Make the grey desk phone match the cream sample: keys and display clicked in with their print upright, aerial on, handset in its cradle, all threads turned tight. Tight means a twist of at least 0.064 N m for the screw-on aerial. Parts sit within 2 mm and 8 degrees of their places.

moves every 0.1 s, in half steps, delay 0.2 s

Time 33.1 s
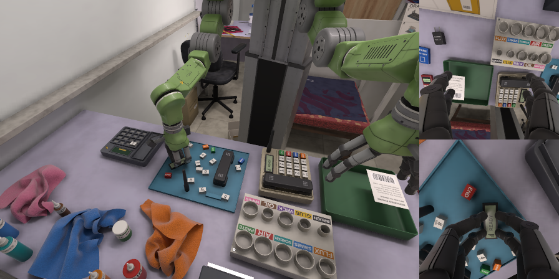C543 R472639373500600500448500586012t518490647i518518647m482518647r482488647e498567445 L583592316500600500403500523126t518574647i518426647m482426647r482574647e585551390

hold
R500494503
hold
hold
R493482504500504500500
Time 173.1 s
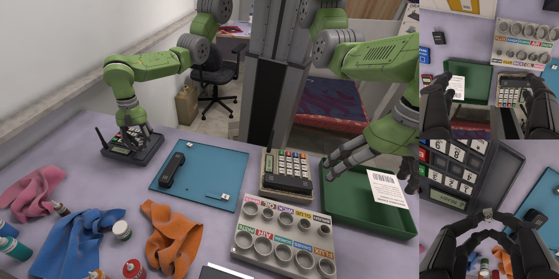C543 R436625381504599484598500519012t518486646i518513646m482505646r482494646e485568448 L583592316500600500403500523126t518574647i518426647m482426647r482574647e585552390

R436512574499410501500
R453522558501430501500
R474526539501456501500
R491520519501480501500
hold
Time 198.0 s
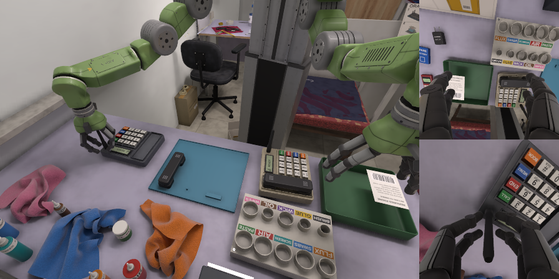C543 R402631385500600501597500525020t519483647i518519647m482519647r482480646e460554434 L583592316500600500403500523126t518574647i518426647m482426647r482574647e585553390

Rt500500499i500499499m500495500r500504500
Rm500495500r500504500
Rm500495500r500504500
Ri500499500m500495500r500504500
Rm500495500r500504500
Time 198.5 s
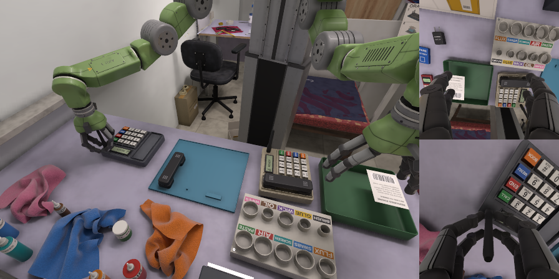C543 R402631385500600501597500525014t519485647i518515647m482511647r482486646e460554434 L583592316500600500403500523126t518574647i518426647m482426647r482574647e585553390

Ri500499500m500495500r500505500
Rm500497500r500505500
Rr500505500
Rt500504499i500494498m500494497r500505498
Rt500510496i500485494m500485492r500513493
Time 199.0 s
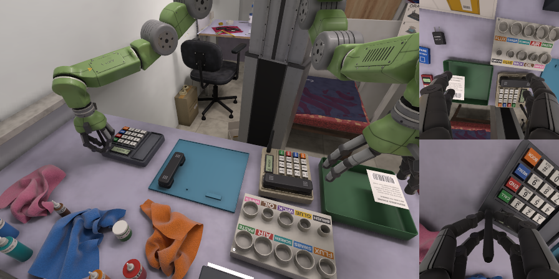C543 R402631385500600501597500525014t519485647i518515647m482506647r482492647e460554434 L583592316500600500403500523126t518574647i518426647m482426647r482574647e585553390

Rt500516493i500477489m500477487r500521488
Rt500517492i500476488m500475486r500523487
R496498502500524500500i500476488
R490498502499568499500m500476486
R486496503497600500500e486496495
R485498505499610501500e487496496
R486498509500610500500e487494496
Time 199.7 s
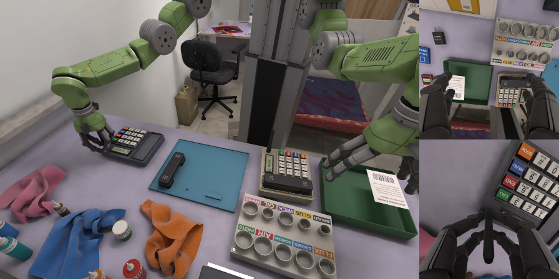C543 R401631385500600500600500505010t519487646i518513646m482504646r482493646e459553433 L583592316500600500403500523126t518574647i518426647m482426647r482574647e585553390

R486498512500610500500
R489498514500610500500
R493496516500610500500
R495498517500610500500
R498498517500608500500
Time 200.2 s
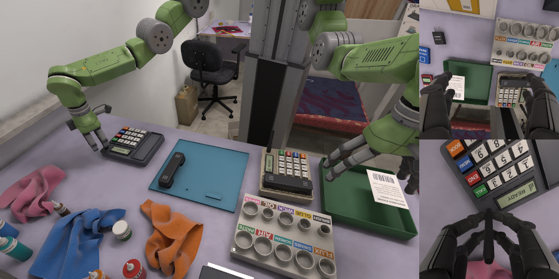C543 R397631387500600500561500420010t519487646i518513646m482504646r482493646e457553434 L583592316500600500403500523126t518574647i518426647m482426647r482574647e585553389

R502498518500608500500
R505498518500610500500
R508498518500610500500
R510498515500610500500
R512498514500608500500
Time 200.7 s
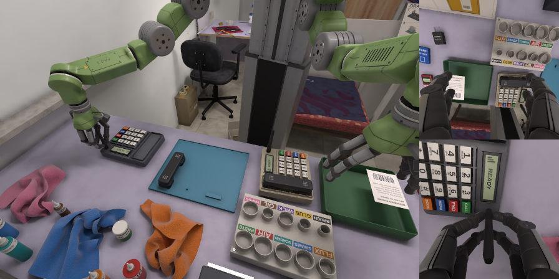C543 R396631391500600500469500405010t519487646i518513646m482504646r482493646e458556437 L583592316500600500403500523126t518574647i518426647m482426647r482574647e585553389

R514498511500608500500
R513498510500586500500
R509498505500546500500
R503498503
hold
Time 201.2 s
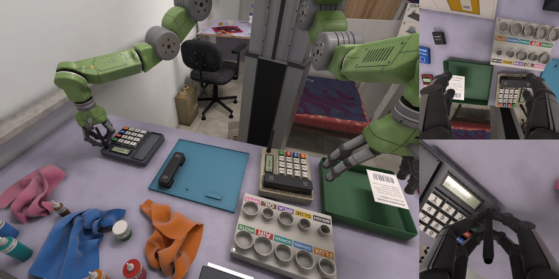C543 R399631394500600500406500466010t519487646i518513646m482504646r482493646e461560440 L583592316500600500403500523126t518574647i518426647m482426647r482574647e585553389

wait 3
R501496501
hold
hold
R503496503500506500500t500509497i500488495m500487494r500512494
Rt500501500i500499500m500499500r500501500
R497496500500470500500t500499500i500501500m500501500r500499500
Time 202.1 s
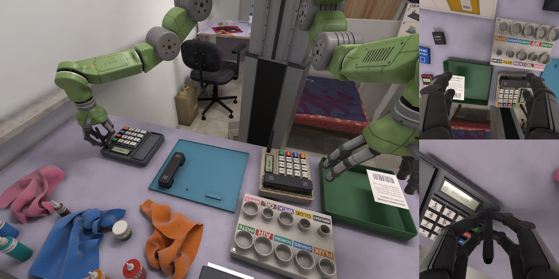C543 R399631394500600500404500472010t519487646i518513646m482504646r482493646e461561440 L583592316500600500403500523126t518574647i518426647m482426647r482574647e585553389

R491496497500428500500t500499500i500501500m500501500r500499500
R489496495500398500500t500498499i500501499m500502499r500499499
R488498492500384500500t500498499i500502499m500502499r500498499
R491498486500380500500t500493500i500507500m500511500r500490500
R495500485500378500500t500495500m500513500
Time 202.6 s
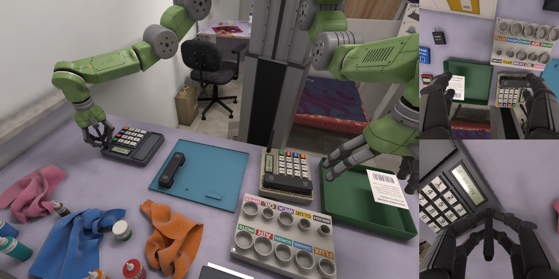C543 R398631393500600500423500437015t519485647i518515647m482506647r482491646e460559439 L583592316500600500403500523126t518574647i518426647m482426647r482574647e585553389

R500498483500378500500t500498500i500503500r500492500
R504498484500378500500m500506500r500496500
R507496484500378500500i500499500
R511498486500378500500
R512498487500380500500
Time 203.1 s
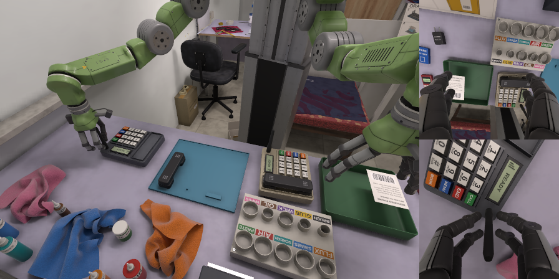C543 R396631388500600500529500404025t519480646i518521646m482519646r482481646e457554435 L583592316500600500403500523126t518574647i518426647m482426647r482574647e585553389

R514498491500380500500
R518500495499378499500
R520498497499378499500
R520498499500378500500
R520498505500378500500
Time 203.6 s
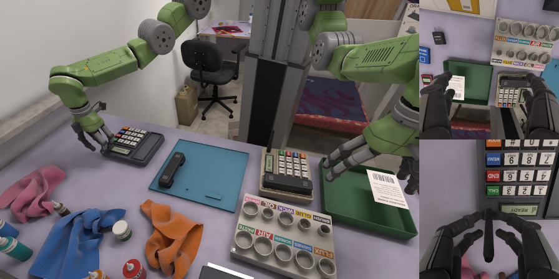C543 R400631386500600500598500479025t519480646i518520646m482520646r482480646e458553434 L583592316500600500403500523126t518574647i518426647m482426647r482574647e585553389

R519498509500378500500
R516498512500378500500
R513498515500378500500
R512500519500378500500
R508500521500378500500e509510514
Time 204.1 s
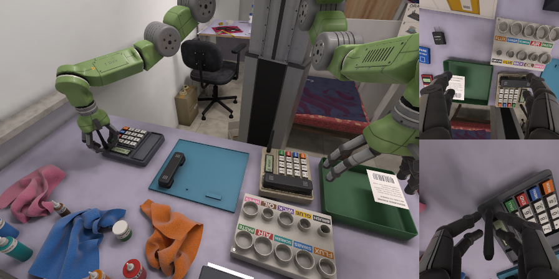C543 R404631387500600500565500576025t519480646i518520646m482520646r482480646e462556436 L583592316500600500403500523126t518574647i518426647m482426647r482574647e585553389

R503500520500378500500e505508513
R498498520499378499500
R495498520499378499500
R492498517500380500500
R492498514500386500500
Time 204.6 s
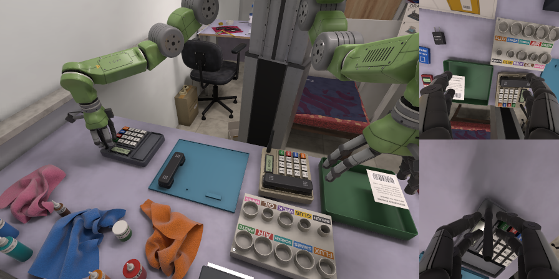C543 R404631391500600500464500593025t519480646i518520646m482520646r482480646e464558439 L583592316500600500403500523126t518574647i518426647m482426647r482574647e585553389

R493498510500426500500
R497498506500470500500
hold
hold
Rt500502500i500498500m500498500r500502500
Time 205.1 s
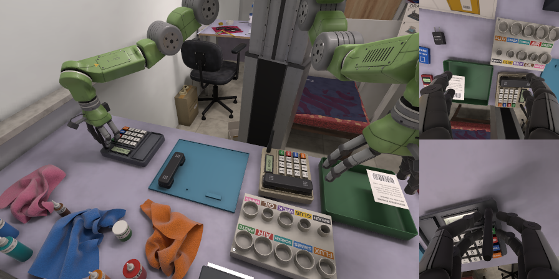C543 R403631394500600500415500552025t519480646i518520646m482520646r482480646e463556440 L583592316500600500403500523126t518574647i518426647m482426647r482574647e585553389

Rt500504500i500495500m500496500r500504500
Rm500496500
Rt500504500i500495500m500496500r500504500
Rt500504500i500495500m500496500r500504500
Ri500495500m500496500r500504500
Rt499499500i500500499m500496500r500504500
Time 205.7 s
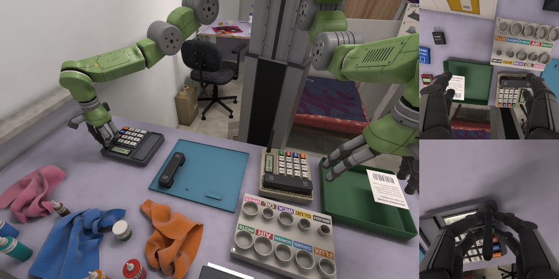C543 R403631394500600500415500553015t519484646i518515647m482515646r482485646e463556440 L583592316500600500403500523126t518574647i518426647m482426647r482574647e585553389

Ri500500499m500495500r500504500
R501500501r500504500
Rm500495500r500504500
Ri500501500m500495500r500504500
Rm500495500r500504500
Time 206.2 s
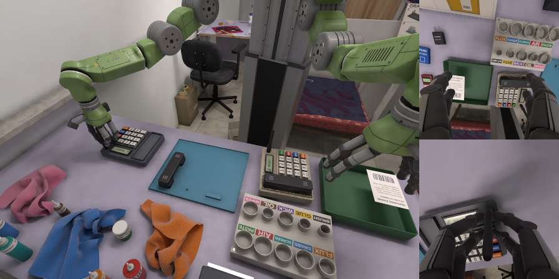C543 R403631394500600500415500553015t518484646i518515646m482509646r482491646e463556440 L583592316500600500403500523126t518574647i518426647m482426647r482574647e585553389

Rt500503499i500495499m500496498r500504498
R501498501t500510496i500485494m500487493r500513493
Rt500516494i500477490m500479488r500521488
Rt500516493i500476489m500477487r500523487
R503498500500508500500i500477489
R507498496500546500500
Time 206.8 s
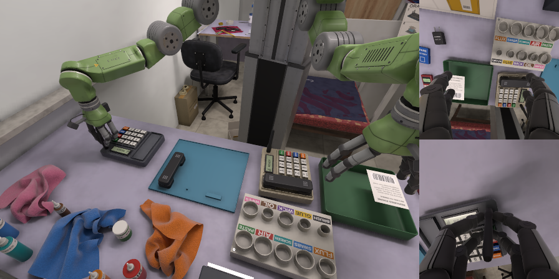C543 R403631394500600500415500553011t518486646i518513646m482505646r482494645e463556440 L583592316500600500403500523126t518574647i518426647m482426647r482574647e585553389

R511498491499586501500
R512498487499610501500
R509498484500618500500
R505498483500620500500
R501498482500620500500
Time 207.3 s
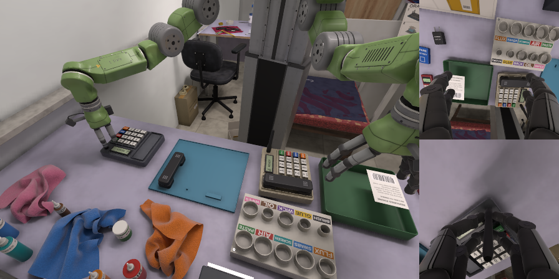C543 R404631392500600500451500587010t518487646i518513646m482505646r482494645e465558440 L583592316500600500403500523126t518574647i518426647m482426647r482574647e585553389

R497498483500618500500
R493498485500618500500
R490498488500620500500
R488498489500620500500
R484498493500620500500
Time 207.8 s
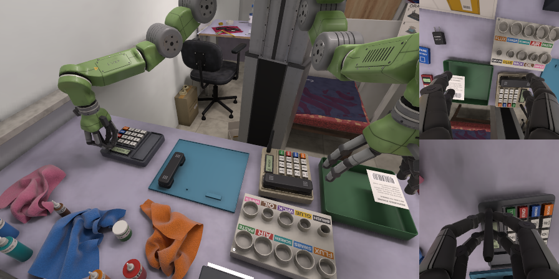C543 R404631387500600500551500586010t518487646i518513646m482505646r482494645e463557436 L583592316500600500403500523126t518574647i518426647m482426647r482574647e585553389

R484498496501618501500
R483498500501618501500
R483498503500618500500
R483498509500620500500
R486498512500620500500
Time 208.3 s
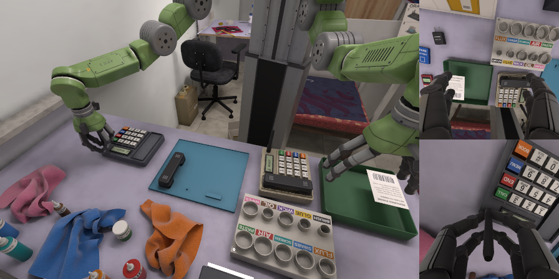C543 R400631385500600500600500499010t518487646i518513646m482505646r482494645e459554433 L583592316500600500403500523126t518574647i518426647m482426647r482574647e585553389

R489498514500620500500
R492498517500620500500
R495498520501618501500
R498498520501618501500
R502498521500618500500
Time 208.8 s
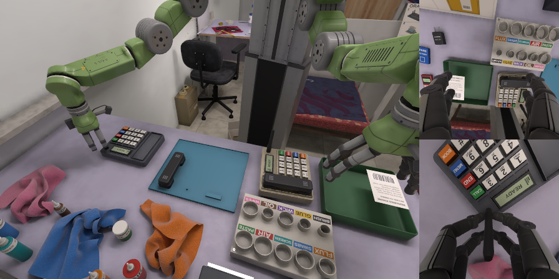C543 R396631387500600500548500412010t518487646i518513646m482505646r482494645e456553434 L583592316500600500403500523126t518574647i518426647m482426647r482574647e585553389

R506498520500620500500
R510498518500620500500
R513498518500618500500
R516498515500618500500
R517498511500612500500
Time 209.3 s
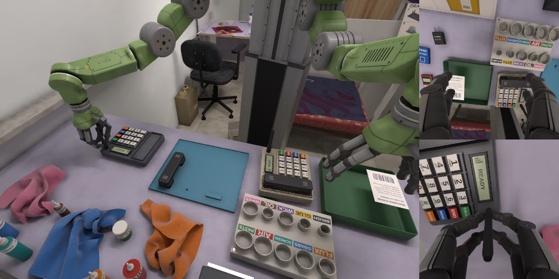C543 R397631392500600500448500415010t518487646i518513646m482505646r482494645e458557437 L583592316500600500403500523126t518574647i518426647m482426647r482574647e585553389

R513498507500572500500
R506498503500530500500
hold
hold
R503498500500504500500t501511495i499482492m500483491r500517491
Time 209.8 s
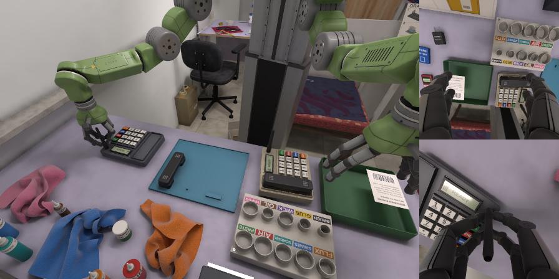C543 R399631394500600500404500472010t518487646i518513646m482505646r482494645e461561440 L583592316500600500403500523126t518574647i518426647m482426647r482574647e585553389

R503498500500502500500t500504499i500494498m500494498r500506498
R499498499500470500500t500499500i500501500m500501500r500499500
R493498496500428500500t500499500i500501500m500501500r500499500
R488498492500398500500t500498500i500501500m500501500r500499500
R488498489500384500500t500498500i500501500m500502500r500498500
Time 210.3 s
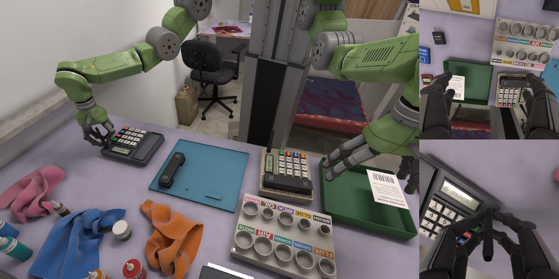C543 R399631394500600500406500467012t518486646i518514646m482506646r482493646e461560439 L583592316500600500403500523126t518574647i518426647m482426647r482574647e585553389

R491498489500380500500t500494500i500505500m500507500r500493500
R494498486500378500500t500494500i500505500m500512500r500489500
R498498484499378501500t500496500i500503500
R502496483499378499500t500500501m500507500
R507498484500378500500
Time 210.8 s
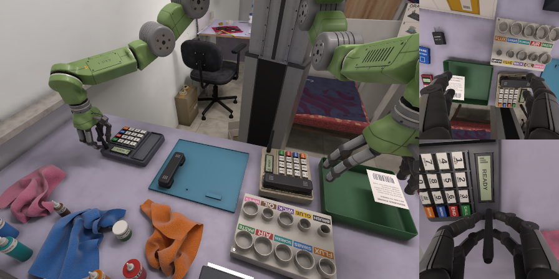C543 R396631391500600501476501403023t518480646i518519646m482513646r482487646e457555436 L583592316500600500403500523126t518574647i518426647m482426647r482574647e585553389

R508496483500378500500r500498500
R514500488500378500500
R514496491499378499500
R520500497500380500500
R518496495499380501500
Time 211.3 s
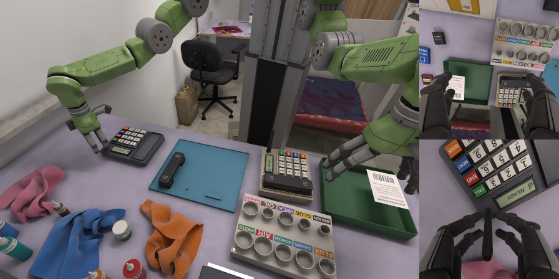C543 R397631386500600500574500432024t518480647i518519646m482519646r482480646e457552433 L583592316500600500403500523126t518574647i518426647m482426647r482574647e585553389

R521500501500378500500
R520498505500378500500
R519498509500378500500
R516498512500378500500
R513498515500378500500
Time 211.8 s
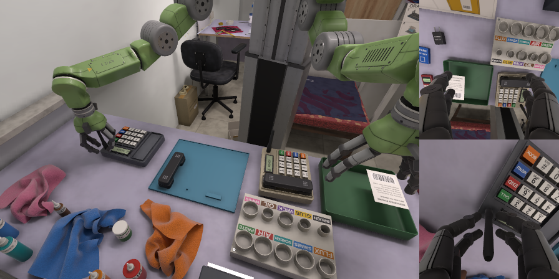C543 R402631385500600500595500532024t518480647i518519646m482520646r482480646e461555434 L583592316500600500403500523126t518574647i518426647m482426647r482574647e585553389

R510500518499378499500
R506498520499378499500
R503498520500380500500
R501500520500380500500
R498500520500378500500
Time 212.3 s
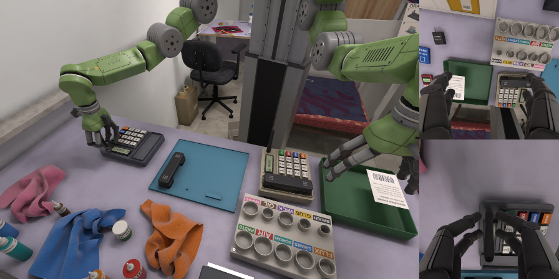C543 R405631389500600500517500599024t518480647i518519646m482520646r482480646e464557438 L583592316500600500403500523126t518574647i518426647m482426647r482574647e585553389

R492498517500378500500
R491498516500386500500
R492498509500426500500
R497500506500470500500
hold
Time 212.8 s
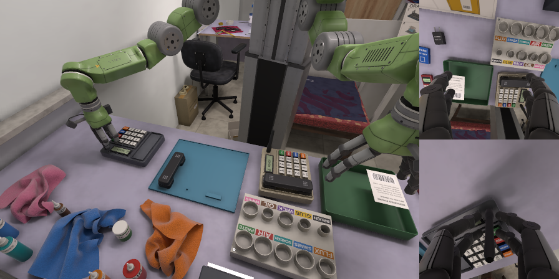C543 R403631393500600500423500563024t518480647i518519646m482520646r482480646e464556440 L583592316500600500403500523126t518574647i518426647m482426647r482574647e585553389

hold
R501498501500500500500t501504499i500498500m500498500r500502500
Rt501506499i500495500m500496500r500504500
R501498501m500496500
Rt500504500i500495500m500496500r500504500
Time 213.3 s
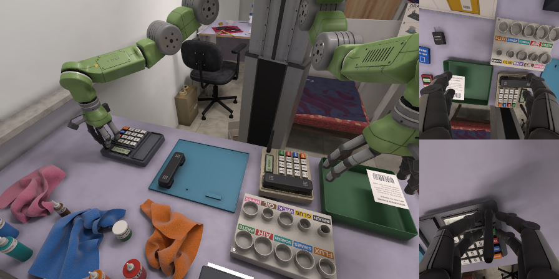C543 R403631393500600500415500552021t518482647i518519646m482519646r482481646e463556440 L583592316500600500403500523126t518574647i518426647m482426647r482574647e585553389

Rt500504500i500495500m500496500r500504500
Rt500499500i500499500m500496500r500504500
Ri500500499m500496500r500504500
Ri500500499m500496500r500504500
Rm500495500r500504500
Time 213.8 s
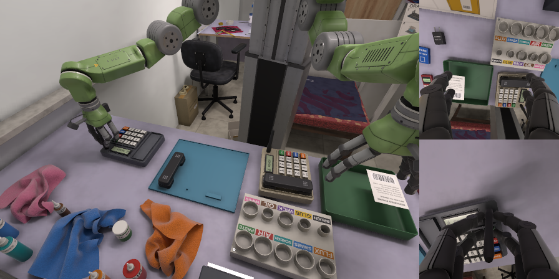C543 R403631393500600500415500552014t519485647i518515647m482513646r482487646e463556440 L583592316500600500403500523126t518574647i518426647m482426647r482574647e585553389

Rm500495500r500504500
Rm500495500r500504500
Rm500496500r500504500
Rr500504500
Rt500506498i500491497m500492496r500508496
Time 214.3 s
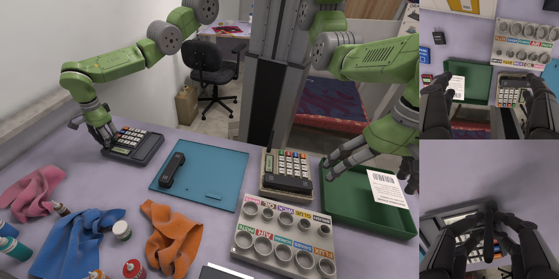C543 R403631393500600500415500552015t519484646i518516646m482506647r482492647e463556440 L583592316500600500403500523126t518574647i518426647m482426647r482574647e585553389

Rt500512495i500482492m500483490r500516491
Rt500516493i500476489m500476486r500523487
R503496500500508500500i500477489
R508496497500546500500i500477489
R513496493499588501500
R511496488499610501500
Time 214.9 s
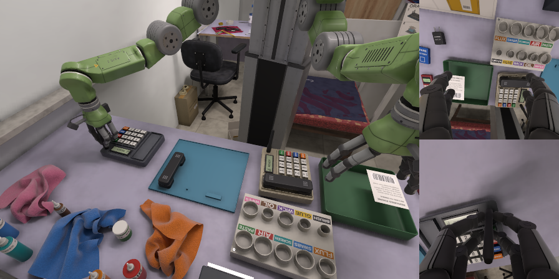C543 R403631393500600500418500557010t519487645i518513646m482504646r482494646e463556440 L583592316500600500403500523126t518574647i518426647m482426647r482574647e585553389

R508496486500616500500
R507496484500618500500
R502496483500620500500
R498496484500620500500
R495496485500620500500
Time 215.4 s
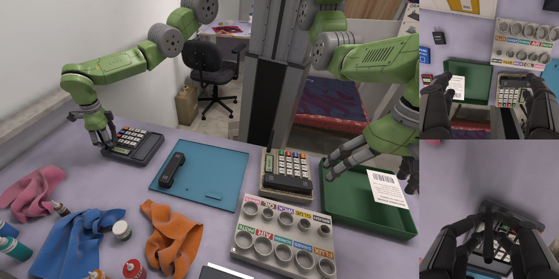C543 R405631390500600500501500600010t519487646i518513646m482504646r482494646e464558438 L583592316500600500403500523126t518574647i518426647m482426647r482574647e585553389

R491496486501620501500
R488496489501620501500
R487496493501618501500
R484496496499618501500
R483496500499618501500
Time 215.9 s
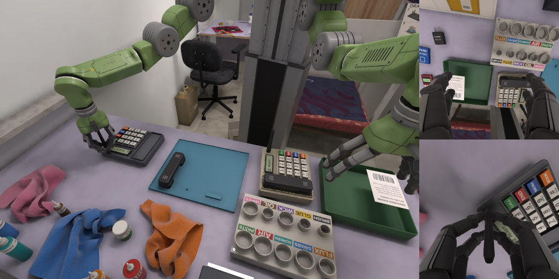C543 R403631386500600500582499557010t519487646i518513646m482504646r482494646e461556435 L583592316500600500403500523126t518574647i518426647m482426647r482574647e585553389

R483496503500620500500
R485496507500620500500
R485496510500620500500
R488496513500618500500
R491496516500618500500
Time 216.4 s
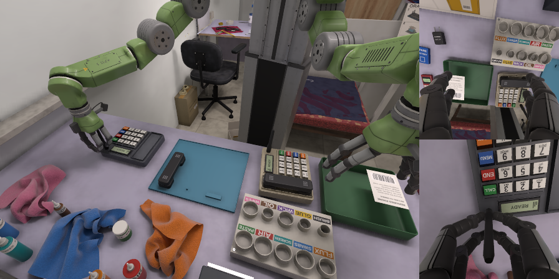C543 R398631386500600500586500449010t519487646i518513646m482504646r482494646e458553433 L583592316500600500403500523126t518574647i518426647m482426647r482574647e585553389

R493496519500618500500
R498496520500620500500
R502496521500620500500
R506496520500620500500
R509498520501618499500
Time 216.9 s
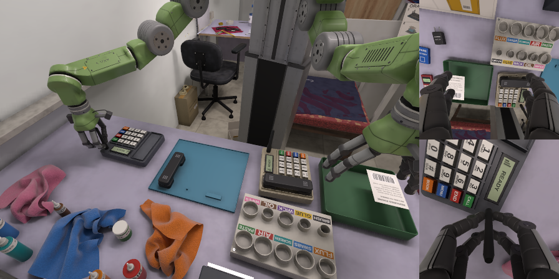C543 R396631390500600500498500400010t519487646i518513646m482504646r482494646e457554436 L583592316500600500403500523126t518574647i518426647m482426647r482574647e585553389

R512496517501618499500
R515496514500618500500
R517496511500612500500
R513496507500572500500
R506496503500530500500
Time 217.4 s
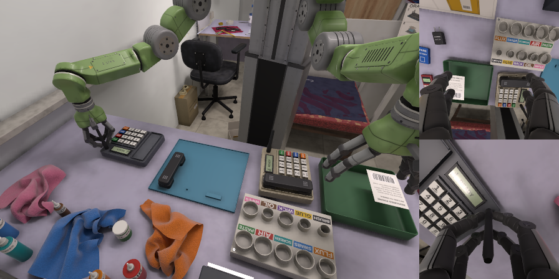C543 R398632394500600500413500451010t519487646i518513646m482504646r482494646e460559439 L583592316500600500403500523126t518574647i518426647m482426647r482574647e585553389

hold
hold
hold
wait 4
R504494501500506500500t500508497i500488496m500488495r500512495
R503494503499504499500t500500499i500499500m500499500r500501500
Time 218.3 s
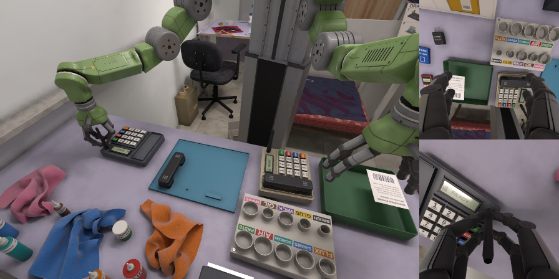C543 R399631394500600500404500472010t519487646i518513646m482504646r482494646e461561439 L583592316500600500403500523126t518574647i518426647m482426647r482574647e585553389

R497496500497470500500t500499500i500501500m500501500r500499500
R491496497499428501500t500498499i500501499m500501499r500499499
R490496493500398500500t500498500i500502499m500502499r500498499
R490498490500384500500t500498500i500502499m500502499
R491498486500378500500t500495500i500506500m500510500r500490500
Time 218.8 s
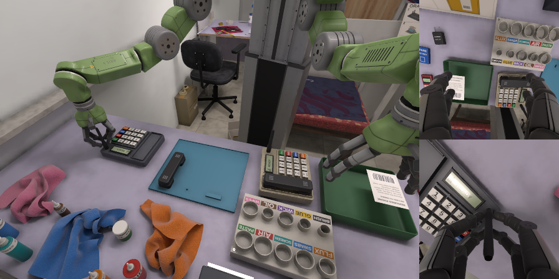C543 R398631393500600500417500444015t519484645i518515646m482507646r482492646e461560439 L583592316500600500403500523126t518574647i518426647m482426647r482574647e585553389

R494500486500376500500t500496501i500504501m500512501r500489501
R497498483500376500500t500498501
R502498483500376500500
R508496483500376500500
R511496486500376500500m500501500
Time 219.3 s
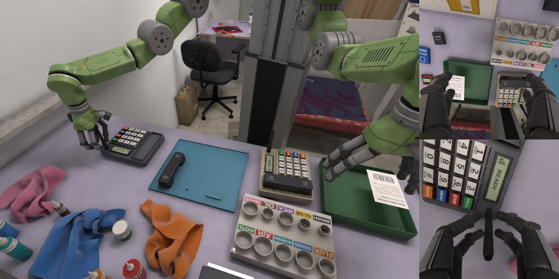C543 R396631390500600500498500400024t519480646i518520646m482517646r482482646e457554436 L583592316500600500403500523126t518574647i518426647m482426647r482574647e585553389

R514498488500378500500
R517500491499378499500
R518498495499376499500
R520498497500376500500
R520498502500376500500
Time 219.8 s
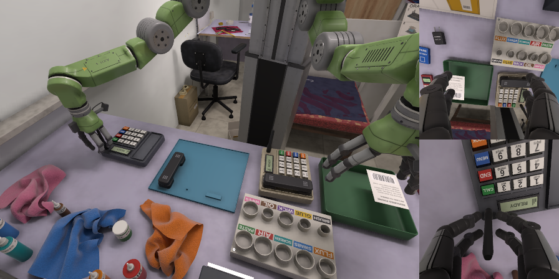C543 R399631385500600500592500462024t519480647i518520647m482520647r482481646e457552433 L583592316500600500403500523126t518574647i518426647m482426647r482574647e585553389

R520498505500378500500
R519498512500378500500
R517500514500376500500
R513498515499376499500
R510498518499376499500
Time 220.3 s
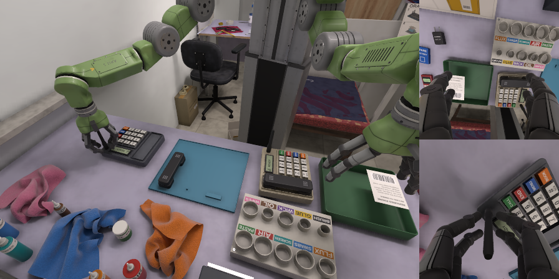C543 R403631386500600501577500564024t519480647i518520647m482520647r482481646e462555435 L583592316500600500403500523126t518574647i518426647m482426647r482574647e585553389

R506498520500376500500
R502500521500378500500
R498498520500378500500e502504510
R495498520500376500500
R492498517500376500500
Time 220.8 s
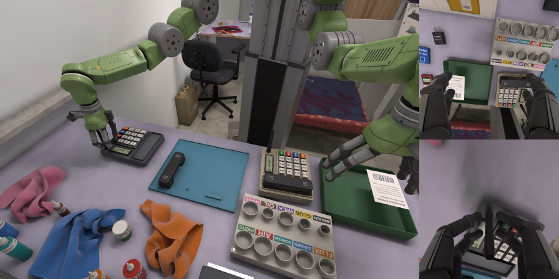C543 R405631391500600500479500598024t519480647i518520647m482520647r482481646e464557438 L583592316500600500403500523126t518574647i518426647m482426647r482574647e585553389

R489498514499384499500
R492498509499426499500
R496500504500470500500
hold
R501498501
